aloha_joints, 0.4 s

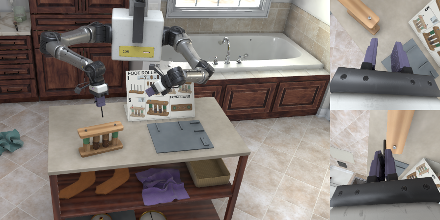R joints 101 40 -102 94 95 -71 110, 593 -188 293, 18 15 -97, -81 -53 -23, 5. L joints 79 21 -59 69 115 -97 105, 582 56 364, -37 -61 -70, -81 58 -8, 29. Torso joints 379. Base. Camera 2155 -98 1281, -83 12 -54, 9 99 9
[1.373, 0.371, -1.036, 1.208, 2.004, -1.691, 1.831, 0.31, 1.763, 0.703, -1.785, 1.643, 1.659, -1.245, 1.915, 0.06, 0.379, 0.000, 0.000, 0.000]

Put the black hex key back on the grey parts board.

[1.382, 0.257, -1.084, 1.052, 1.983, -1.758, 1.762, 0.31, 1.723, 0.680, -1.720, 1.880, 1.420, -0.955, 2.089, 0.00, 0.378, 0.000, 0.000, 0.000]
